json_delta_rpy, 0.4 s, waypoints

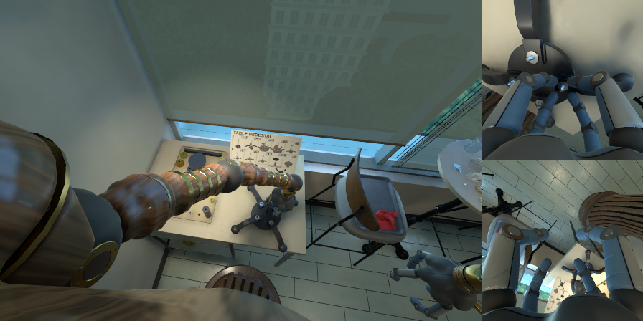R 304 -500 1283, 0 0 -100, 0 100 0, 80, tips 0 -50 179, 50 0 179, 0 50 179, -50 0 179. L 557 -43 924, -11 12 -99, 99 -3 -11, 33, tips 0 26 178, 27 -1 178, 0 -27 179, -28 0 178. Base. Camera 101 17 2052, 52 17 -84, 31 -95 0

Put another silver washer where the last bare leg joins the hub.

{"right": {"position": {"x": 0.6, "y": 0.0, "z": -0.2}, "rotation": {"roll": -0.1, "pitch": 0.0, "yaw": 0.0}, "thumb": {"thumb_x": 0.0, "thumb_y": 0.1, "thumb_z": 0.0}, "index": {"index_x": 0.1, "index_y": 0.0, "index_z": 0.1}, "middle": {"middle_x": 0.0, "middle_y": 0.1, "middle_z": 0.1}, "ring": {"ring_x": -0.1, "ring_y": 0.0, "ring_z": 0.1}}, "left": {"position": {"x": 12.7, "y": -13.0, "z": 31.5}, "rotation": {"roll": -0.4, "pitch": -0.3, "yaw": 0.1}, "grip": 0.10, "thumb": {"thumb_x": 0.0, "thumb_y": -4.2, "thumb_z": -1.2}, "index": {"index_x": -8.9, "index_y": 0.2, "index_z": -4.0}, "middle": {"middle_x": 0.0, "middle_y": 9.3, "middle_z": -4.3}, "ring": {"ring_x": 8.1, "ring_y": 0.0, "ring_z": -2.9}}, "base": {"forward": -0.2, "left": -0.2, "turn_left": 0.0}}
